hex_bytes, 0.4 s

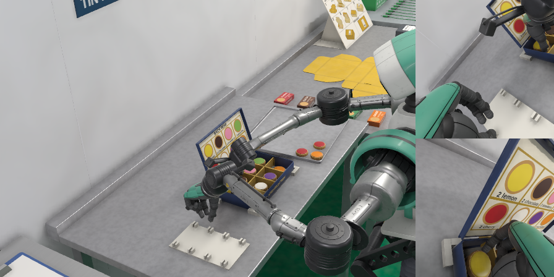R -2 1054 1488, 0 100 0, -31 0 95, 25, tips 15 18 124, 15 74 126, 6 44 66, -10 41 60, -22 41 54. L -70 959 1232, 0 100 1, 60 0 -80, 14, tips 15 -32 124, 23 -62 126, 7 -61 125, -10 -40 66, -21 -39 59. Base. Camera 1089, -4 50 86, 100 7 0

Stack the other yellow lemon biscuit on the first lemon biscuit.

7FB80981C800800800B337FE7AF80D7F986A80D800800800800800800800800800800800800800800800DA7800800800800800800800800800800800800800800800800800800
